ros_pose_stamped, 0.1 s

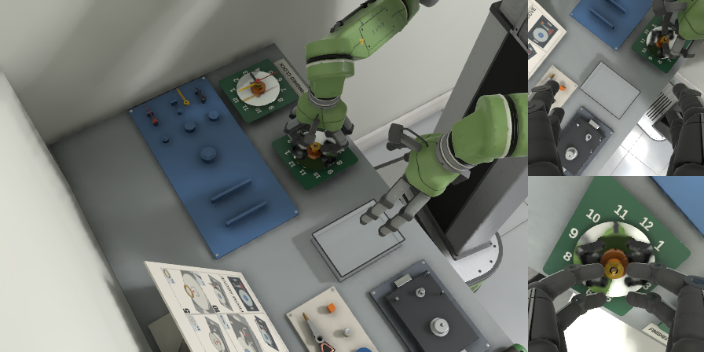R 356 -55 38, 0 0 -100, 75 -66 0, 22, tips 18 -19 131, 18 19 130, -18 19 130, -18 -19 130. L 346 164 212, 31 -29 -91, -71 -70 -2, 126, tips 18 74 147, 18 -74 147, -18 -74 147, -18 74 147. Base. Camera 718 499 1054, -20 -45 -87, -92 39 1
right_pose: {position: {x: 0.3560, y: -0.0549, z: 0.0378}, orientation: {x: -0.911, y: -0.412, z: 0.001, w: 0.000}}
right_gripper: {position: 0.0218}
right_thumb: {thumb_x: 0.0184, thumb_y: -0.0192, thumb_z: 0.1309}
right_index: {index_x: 0.0184, index_y: 0.0185, index_z: 0.1305}
right_middle: {middle_x: -0.0184, middle_y: 0.0188, middle_z: 0.1303}
right_ring: {ring_x: -0.0184, ring_y: -0.0190, ring_z: 0.1302}
left_pose: {position: {x: 0.3462, y: 0.1641, z: 0.2123}, orientation: {x: 0.901, y: -0.377, z: 0.201, w: 0.074}}
left_gripper: {position: 0.1261}
left_thumb: {thumb_x: 0.0184, thumb_y: 0.0740, thumb_z: 0.1466}
left_index: {index_x: 0.0184, index_y: -0.0741, index_z: 0.1465}
left_middle: {middle_x: -0.0184, middle_y: -0.0741, middle_z: 0.1465}
left_ring: {ring_x: -0.0184, ring_y: 0.0741, ring_z: 0.1465}
base: {forward: 0.0000, left: 0.0000, turn_left: 0.000}

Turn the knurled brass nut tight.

right_pose: {position: {x: 0.3554, y: -0.0555, z: 0.0375}, orientation: {x: -0.913, y: -0.408, z: 0.001, w: 0.000}}
right_gripper: {position: 0.0178}
right_thumb: {thumb_x: 0.0184, thumb_y: -0.0152, thumb_z: 0.1299}
right_index: {index_x: 0.0184, index_y: 0.0155, index_z: 0.1305}
right_middle: {middle_x: -0.0184, middle_y: 0.0168, middle_z: 0.1303}
right_ring: {ring_x: -0.0184, ring_y: -0.0170, ring_z: 0.1302}
left_pose: {position: {x: 0.3462, y: 0.1641, z: 0.2123}, orientation: {x: 0.901, y: -0.377, z: 0.200, w: 0.074}}
base: {forward: 0.0001, left: 0.0000, turn_left: 0.000}
